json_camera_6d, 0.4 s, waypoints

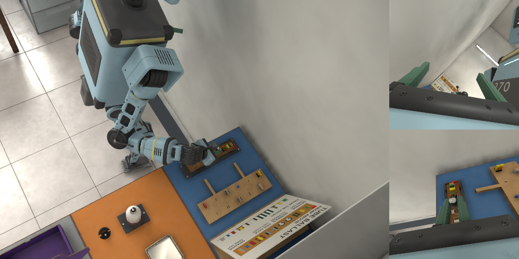R 102 91 1746, 60 -6 80, 52 79 -33, 16. L -108 -473 1845, 76 29 -59, -64 12 -76, 110. Base. Camera 2464, 13 -45 -88
{"right": {"position": [0.102, 0.091, 1.746], "rotation": [0.608, -0.614, -0.504, 0.521, 0.787, -0.330], "gripper": 0.016}, "left": {"position": [-0.108, -0.473, 1.845], "rotation": [0.150, -0.951, -0.269, -0.636, 0.116, -0.763], "gripper": 0.110}, "base": [0.000, 0.000, 0.000]}

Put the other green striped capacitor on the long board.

{"right": {"position": [0.094, 0.102, 1.775], "rotation": [0.609, -0.613, -0.503, 0.523, 0.787, -0.328], "gripper": 0.000}, "left": {"position": [-0.107, -0.473, 1.844], "rotation": [0.150, -0.951, -0.270, -0.636, 0.116, -0.763], "gripper": 0.110}, "base": [0.000, 0.000, 0.000]}
